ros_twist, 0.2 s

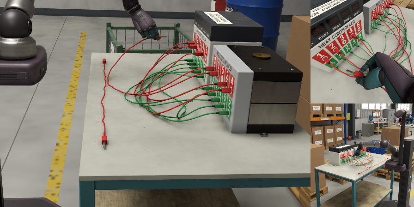R 584 254 163, 45 43 -78, 36 -89 -28, 4, tips 18 33 125, 16 58 126, 7 45 62, -10 43 56, -22 42 50. Base. Camera 357 -1601 574, 12 93 -36, 99 -11 5

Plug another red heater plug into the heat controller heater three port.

twist: {linear: {x: 0.120, y: -0.157, z: -0.023}, angular: {x: -0.20, y: 0.00, z: -0.69}}
gripper: {position: 0.000}
thumb: {thumb_x: 0.000, thumb_y: 0.000, thumb_z: 0.000}
index: {index_x: 0.000, index_y: 0.000, index_z: 0.000}
middle: {middle_x: 0.000, middle_y: 0.000, middle_z: 0.000}
ring: {ring_x: 0.000, ring_y: 0.000, ring_z: 0.000}
little: {little_x: 0.000, little_y: 0.000, little_z: 0.000}
cmd_vel: {linear: {x: 0.000, y: 0.000}, angular: {z: 0.00}}
